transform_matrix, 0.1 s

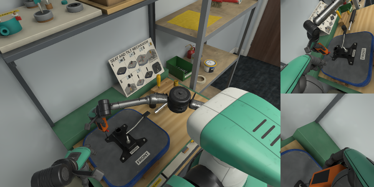R 608 158 256, 2 -12 -99, 99 17 0, 35, tips 11 16 124, 22 66 125, 5 68 125, -11 70 121, -28 86 110. L 342 338 419, 1 0 -100, -70 71 -1, 96, tips 15 12 123, 21 -106 124, 4 -106 125, -13 -107 122, -28 -104 102. Base. Camera -8 368 1027, 55 -46 -69, -69 -72 -8
right matrix: -0.170 0.985 0.018 0.608 0.978 0.171 -0.116 0.158 -0.117 -0.002 -0.993 0.256; gripper: 0.035; thumb: 0.011 0.016 0.124; index: 0.022 0.066 0.125; middle: 0.005 0.068 0.125; ring: -0.011 0.070 0.121; little: -0.028 0.086 0.110
left matrix: -0.712 -0.702 0.011 0.342 -0.703 0.712 -0.004 0.338 -0.005 -0.010 -1.000 0.419; gripper: 0.096; thumb: 0.015 0.012 0.123; index: 0.021 -0.106 0.124; middle: 0.004 -0.106 0.125; ring: -0.013 -0.107 0.122; little: -0.028 -0.104 0.102
base: 0.000 0.000 0.000

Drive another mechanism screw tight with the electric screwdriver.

right matrix: -0.165 0.986 0.015 0.609 0.979 0.166 -0.118 0.157 -0.119 -0.005 -0.993 0.252; gripper: 0.020; thumb: 0.021 0.067 0.103; index: 0.020 0.041 0.115; middle: 0.005 0.054 0.119; ring: -0.011 0.061 0.119; little: -0.028 0.088 0.109
left matrix: -0.712 -0.702 0.009 0.343 -0.702 0.712 -0.003 0.338 -0.004 -0.009 -1.000 0.418
